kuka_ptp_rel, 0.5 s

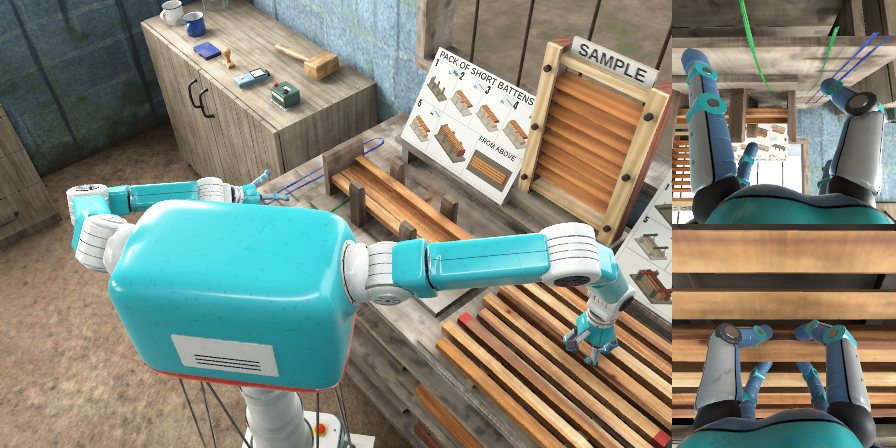R joints 19 109 -85 84 138 -35 -47, 153 -727 870, 0 1 -100, 100 3 0, 42, tips 0 -26 121, 25 0 121, 0 29 122, -29 0 122. L joints 50 49 -68 112 31 -41 -2, 496 94 932, 56 -53 -64, 16 82 -54, 100, tips 0 57 123, 90 0 114, 0 -57 123, -90 0 114. Torso joints 512. Base. Camera -686 -356 2093, 69 16 -71, 16 -98 -6

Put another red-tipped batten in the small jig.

R: PTP_REL {A1 0.50, A2 9.65, A3 3.50, A4 12.33, A5 -5.56, A6 -0.92, A7 8.20}
R: GRIP(26.7)
R: SET_index({index_x -0.1, index_y -1.0, index_z 0.8})
R: SET_middle({middle_x 1.0, middle_y 0.0, middle_z 0.0})
R: SET_ring({ring_x 0.0, ring_y -1.0, ring_z -0.1})
L: GRIP(99.8)
